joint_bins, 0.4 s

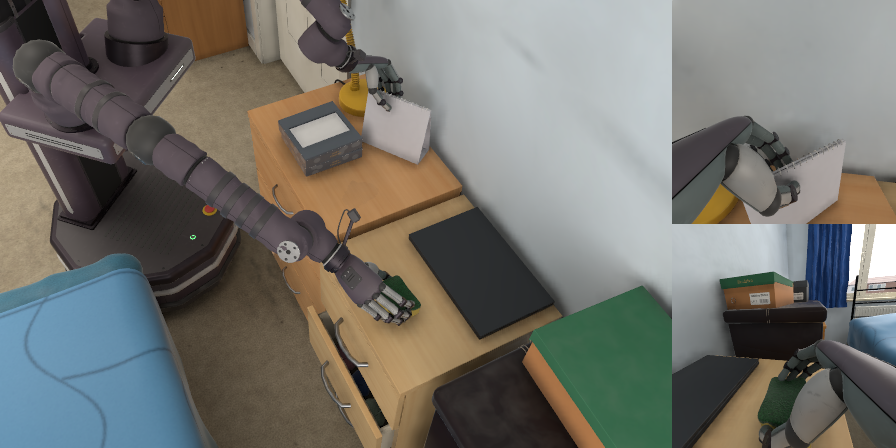R joints 19 79 1 29 128 -3 -101, 940 -331 28, 62 31 -71, 63 -74 23, 66, tips 16 2 139, 21 80 140, 4 87 141, -13 94 136, -27 80 121. L joints -16 50 -8 78 100 -41 -36, 782 132 134, 54 -21 -82, -37 -93 -1, 15, tips 15 -27 139, 21 -56 140, 4 -56 141, -12 -54 137, -28 -54 121. Torso joints 410. Camera 1046 -1049 1169, -20 59 -78, 95 33 0

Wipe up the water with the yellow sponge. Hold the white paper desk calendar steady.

132 136 141 119 129 127 113 115 128 128 128 128 128 128 128 128 128 128 128 128 128 128 128 128 128 128 128 128 128 128 1 128 128 128 128 128 128 128 128 128 128 128 128 128 128 128 128
